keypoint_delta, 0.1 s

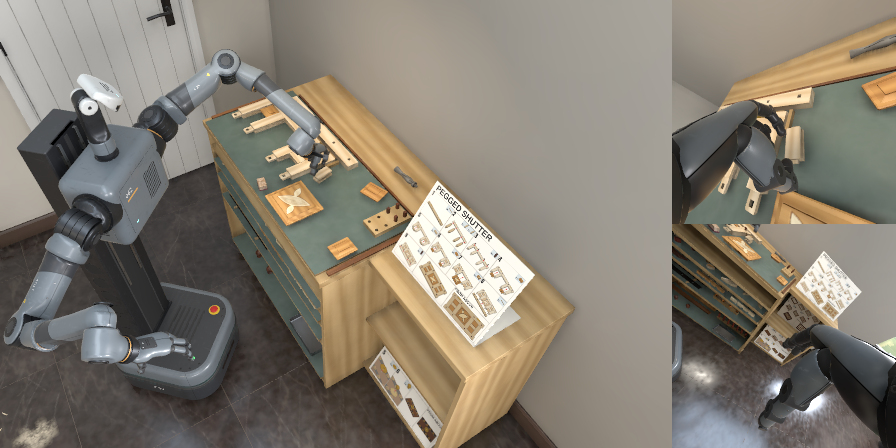R -449 1290 642, 1 100 -1, 85 0 53, 96, tips 17 -13 122, 29 106 123, 6 107 125, -18 107 121. L -65 1370 1434, 1 100 -4, -35 -3 -94, 21, tips 17 -21 108, 26 -72 109, 6 -44 75, -13 -40 66. Base. Camera 2294, 0 76 65, 100 0 0

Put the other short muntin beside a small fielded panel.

R500500500t500500500i500500500m500500500r500500500 L501501505507500503493500497t500500500i500500500m500500500r500500499 B500500500
